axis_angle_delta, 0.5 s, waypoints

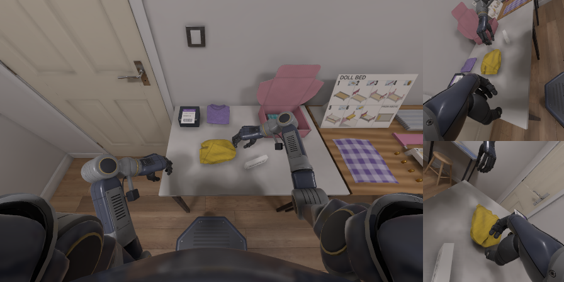R 493 -148 865, 2 21 -98, 11 97 21, 32, tips 15 24 124, 24 70 125, 6 70 125, -9 41 66, -21 39 59. L 320 199 912, 0 0 -100, -64 77 0, 30, tips 15 -24 124, 21 -69 125, 4 -70 125, -13 -69 121, -28 -72 110. Base. Head 0 56. Camera 104 0 1486, 56 0 -83, 0 -100 0

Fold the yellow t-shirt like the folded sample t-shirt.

right position: -0.8 -0.5 4.9; rotation: -0.59 0.11 -0.80 10.2; gripper: 3.8; thumb: 0.0 -0.4 0.0; index: 0.0 0.2 0.0; middle: 0.0 0.3 0.0; ring: 0.0 0.0 0.0; little: 0.0 0.0 0.0
left position: 0.0 0.0 0.0; gripper: 3.0; thumb: 0.0 0.0 0.0; index: 0.0 0.1 0.0; middle: 0.0 0.1 0.0; ring: 0.0 0.0 0.0; little: 0.0 0.1 0.0
base: 0.0 0.0 0.0
